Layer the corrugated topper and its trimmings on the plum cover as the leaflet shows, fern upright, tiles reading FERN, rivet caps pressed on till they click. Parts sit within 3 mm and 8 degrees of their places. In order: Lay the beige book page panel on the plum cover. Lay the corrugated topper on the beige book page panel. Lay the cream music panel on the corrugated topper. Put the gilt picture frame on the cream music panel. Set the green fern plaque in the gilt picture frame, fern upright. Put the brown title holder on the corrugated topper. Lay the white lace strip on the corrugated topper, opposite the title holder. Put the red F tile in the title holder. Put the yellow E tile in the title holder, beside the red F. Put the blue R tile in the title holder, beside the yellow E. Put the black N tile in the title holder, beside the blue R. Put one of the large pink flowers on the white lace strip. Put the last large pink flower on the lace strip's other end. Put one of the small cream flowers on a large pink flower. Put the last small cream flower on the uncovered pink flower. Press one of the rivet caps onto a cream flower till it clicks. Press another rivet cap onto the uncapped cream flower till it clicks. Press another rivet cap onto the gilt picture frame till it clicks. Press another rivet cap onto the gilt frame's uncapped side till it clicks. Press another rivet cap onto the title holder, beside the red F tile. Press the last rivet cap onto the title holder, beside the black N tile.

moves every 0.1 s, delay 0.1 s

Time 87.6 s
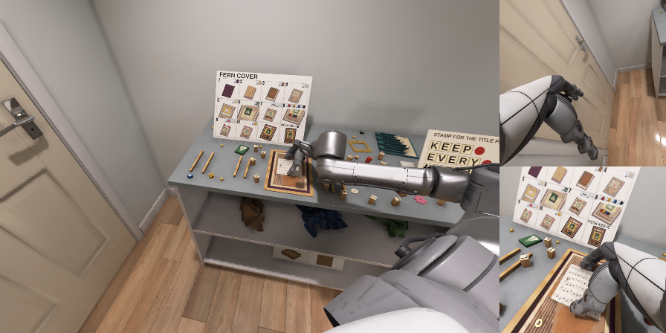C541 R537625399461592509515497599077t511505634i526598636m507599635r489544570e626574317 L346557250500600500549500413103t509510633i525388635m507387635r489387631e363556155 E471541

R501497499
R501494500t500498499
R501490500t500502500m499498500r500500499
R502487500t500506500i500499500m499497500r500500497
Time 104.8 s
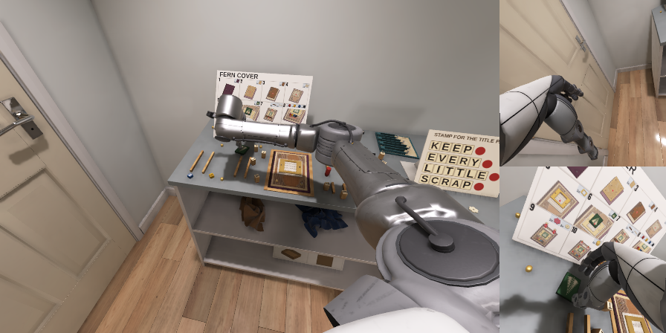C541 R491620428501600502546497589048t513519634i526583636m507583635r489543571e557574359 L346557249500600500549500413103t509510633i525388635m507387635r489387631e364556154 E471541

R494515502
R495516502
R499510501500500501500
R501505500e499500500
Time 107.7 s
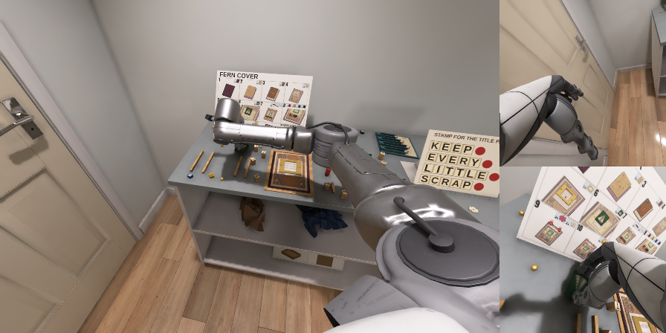C541 R489623429500600502546498589039t514523634i525577635m507580635r489544564e555575359 L346557249500600500549500413103t509510633i525388635m507387635r489387631e364556154 E471541

Rt500505499r500501499
hold
hold
R505488496
R512479492
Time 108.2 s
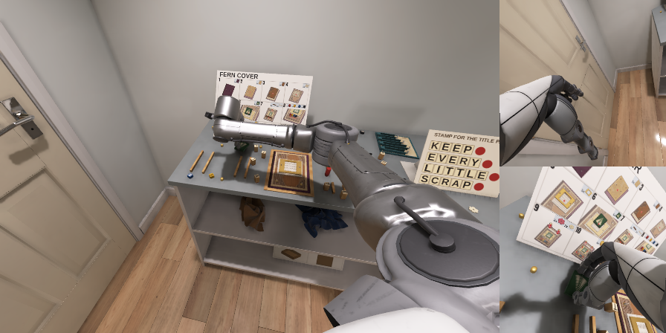C541 R490621429500600502546498589039t514523634i525577635m507580635r489545562e556573359 L346557249500600500549500413103t509510633i525388635m507387635r489387631e364556154 E471541

R529480483
R544489474500499500500e550493492
R550495470499496500500
R547498471499490500500
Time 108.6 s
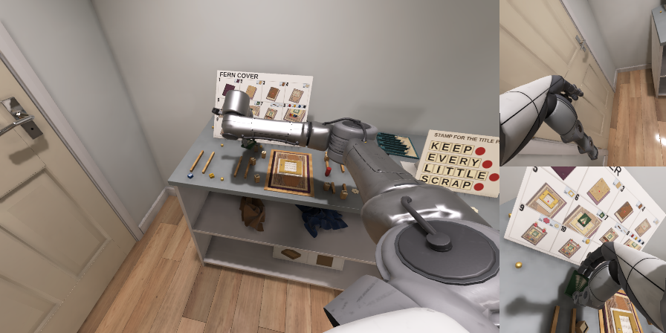C541 R500614423500600503546497589039t514523634i525577635m507580635r489545562e568571358 L346557249501600500549500413103t509510633i525388635m507387635r489387631e364556154 E471541

R533500479499480500500
R521501487499471499500
R513500492499466500500
R512500493499464501500e538479481
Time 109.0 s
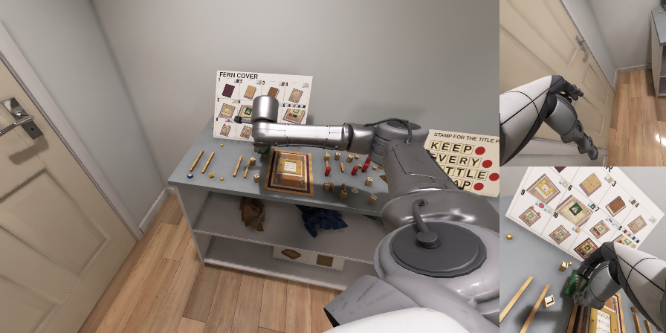C541 R513614414500600503521497598039t514523634i525577635m507580635r489545562e590567351 L346557249500600500549500413103t509510633i525388635m507387635r489387631e364556155 E471541

R512500493499464501500
R512499493499464501500
R511499494499465501500
R510499495500465501500
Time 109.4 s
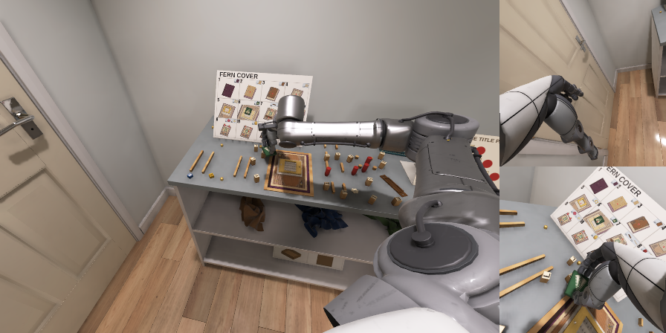C541 R518614411499600501470499595039t514523634i525577635m507580635r489545562e604558343 L346556249500600500549500413103t509510633i525388635m507387635r489387631e363556155 E471541

R510499495500465501500t500505500
R510499494499464501500t500505499
R510499495499465501500t500504499
R509499496499465501500t500504499
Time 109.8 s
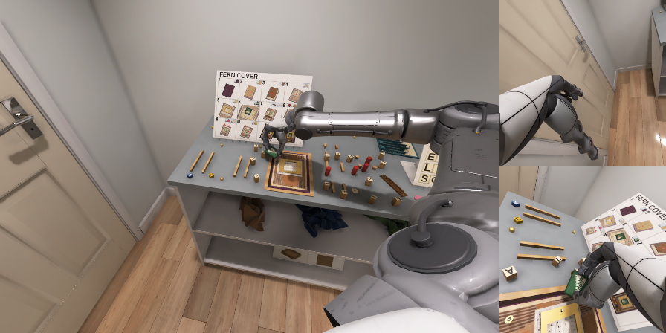C541 R522614409499600500427499568037t514524634i525574635m507581635r489545562e610550339 L346556249500600500549500413103t509510633i525388635m507387635r489387631e363556155 E471541

R509499496499465501500t500504499
R508499495499465501500t500504500
R508499494499464501500t500504500
R508498494499464500500t500504500
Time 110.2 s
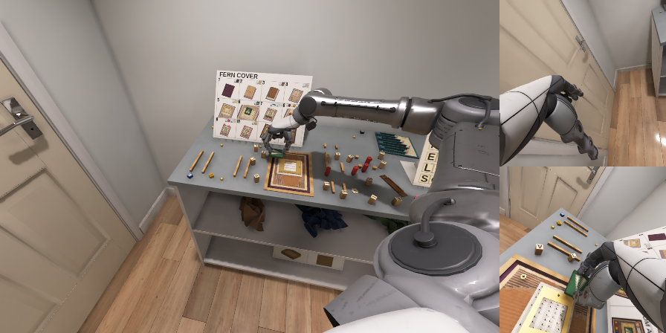C541 R525614407499600499403499525037t514524633i525574635m507581635r489545562e609549340 L346557249500600500549500413103t509510633i525388635m507387635r489387631e363556155 E471541

R508499494499464500500t500504499
R508499494498464500500t500504499
R508499494498465499500t500504499
R509500494499465499500t500504499e472506518
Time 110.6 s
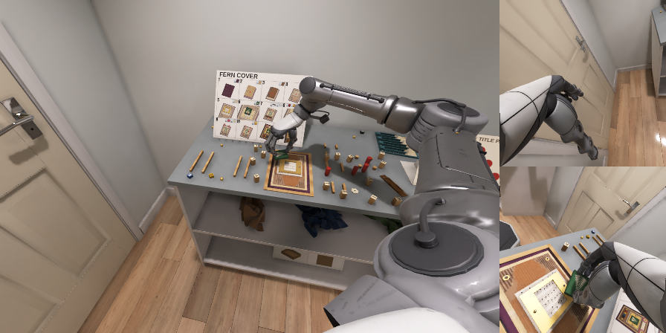C541 R529614405499600498404498473037t514525634i525574635m507581635r489545562e602555345 L346556249500600500549500413103t509510633i525388635m507387635r489387631e363556154 E471541

R509500494499464499500t500504499
R509500493499464499500t500504499
R509500493499465499500t500504499
R511501492499465499500t500504499
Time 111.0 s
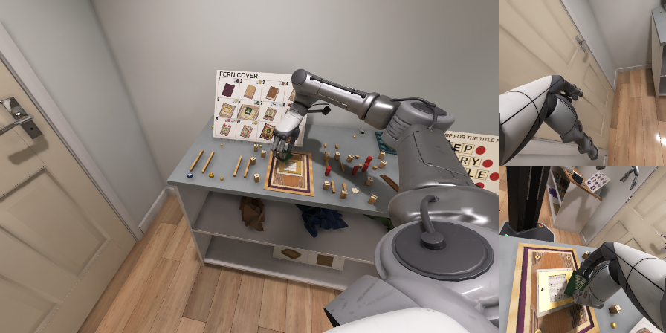C541 R532614403500600497429499430037t514525634i525574635m507581635r489545562e592557351 L346556249500600500549500413103t509510633i525388635m507387635r489387631e364556154 E471541

R512502492500464498500t500504500e479499510
R512504492500466498500t500504500e483488509
R509507493500477499500t500504499e490489506
R507510494499489499500t500504499e495498502
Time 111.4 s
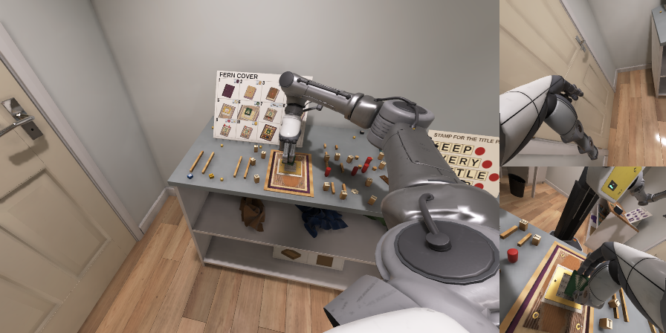C541 R538615399503600498476499403037t514525634i525574635m507581635r489545562e585555355 L346556249500600500549500413103t509510633i525388635m507387635r489387631e363556154 E471541

R505507497t500504499e497500501
R503504499500499499500t500504499
R501502499t500504499
Rt500504499
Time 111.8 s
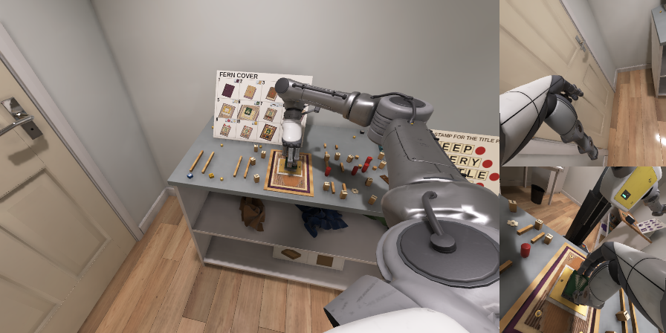C541 R539618399503600498481499402037t514524634i525574635m507581635r489545562e584555355 L346556249500600500549500413103t509510633i525388635m507387635r489387631e363556154 E471541

hold
hold
hold
R499502499501501496500
R498504500501501492500e488498505
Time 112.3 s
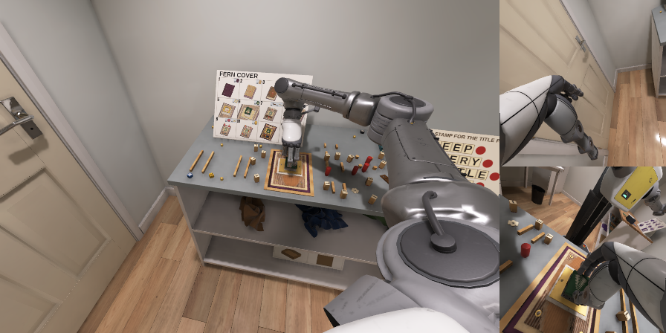C541 R539618399504600498481499402037t514524633i525574635m507581635r489545562e584555355 L346556249500600500549500413103t509510633i525388635m507387635r489387631e364556154 E471541

R497505500501501491500e486496506
R497504500501501493500e488496505
R499504499
R501502499
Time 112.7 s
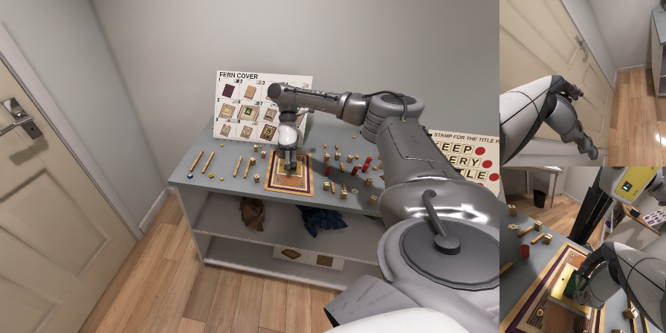C541 R538621399515599499480502402037t514524633i525574635m507581635r489545562e581554356 L346557249500600500549500413103t509510633i525388635m507387635r489387631e364556154 E471541

R501503499
R501502499
R500501499
R500500499500500501500
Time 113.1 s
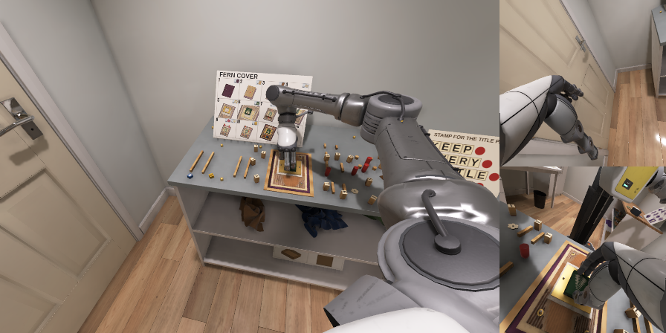C541 R538623399516599499479503402037t514524633i525574635m507581635r489545562e580554356 L346557249500600500549500413103t509510633i525388635m507387635r489387631e364556154 E471541

R500501499499500503500
R502502499497500505500t500504500
R503502500497500505500t500504500
R503501500498500504500t500504500
